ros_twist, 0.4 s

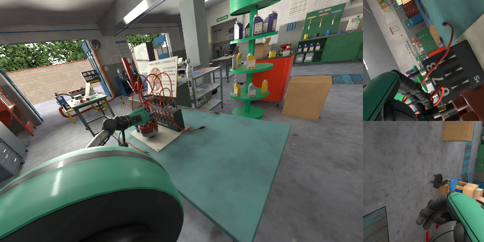R 448 -365 1144, 22 -68 -70, 77 56 -31, 24, tips 15 28 124, 23 66 125, 7 66 125, -10 40 66, -21 39 60. L 269 732 973, 50 83 -24, -86 51 -3, 8, tips 16 -34 124, 25 -56 125, 6 -58 125, -10 -43 56, -22 -42 51. Base. Head 59 22. Camera 149 80 1237, 38 79 -47, 84 -52 -19

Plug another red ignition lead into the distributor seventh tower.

right_twist: {linear: {x: 0.000, y: 0.000, z: 0.000}, angular: {x: 0.00, y: 0.00, z: 0.00}}
right_gripper: {position: 0.024}
right_thumb: {thumb_x: 0.000, thumb_y: 0.000, thumb_z: 0.000}
right_index: {index_x: 0.000, index_y: 0.000, index_z: 0.000}
right_middle: {middle_x: 0.000, middle_y: 0.000, middle_z: 0.000}
right_ring: {ring_x: 0.000, ring_y: 0.000, ring_z: 0.000}
right_little: {little_x: 0.000, little_y: 0.000, little_z: 0.000}
left_twist: {linear: {x: 0.000, y: 0.002, z: -0.001}, angular: {x: 0.00, y: 0.00, z: 0.00}}
left_gripper: {position: 0.000}
left_thumb: {thumb_x: -0.001, thumb_y: 0.019, thumb_z: 0.012}
left_index: {index_x: 0.000, index_y: -0.009, index_z: 0.004}
left_middle: {middle_x: -0.001, middle_y: -0.007, middle_z: 0.003}
left_ring: {ring_x: 0.000, ring_y: 0.000, ring_z: 0.000}
left_little: {little_x: 0.000, little_y: 0.000, little_z: 0.000}
cmd_vel: {linear: {x: 0.000, y: 0.000}, angular: {z: 0.000}}
head: {pan: 0.00, tilt: 0.00}
